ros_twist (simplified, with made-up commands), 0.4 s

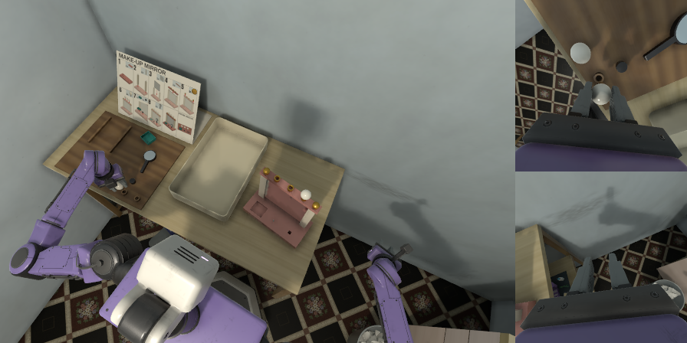R 553 -440 925, 70 -12 -71, -17 -98 -1, 30. L 263 567 864, 2 0 -100, 82 -57 1, 34. Base. Camera 123 -106 1935, 41 19 -89, 50 -87 4

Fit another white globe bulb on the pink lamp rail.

right_twist: {linear: {x: 0.000, y: 0.000, z: 0.000}, angular: {x: 0.00, y: 0.00, z: 0.00}}
right_gripper: {position: 0.030}
left_twist: {linear: {x: 0.076, y: -0.081, z: 0.241}, angular: {x: -0.02, y: -0.32, z: 0.37}}
left_gripper: {position: 0.032}
cmd_vel: {linear: {x: 0.000, y: 0.000}, angular: {z: 0.000}}
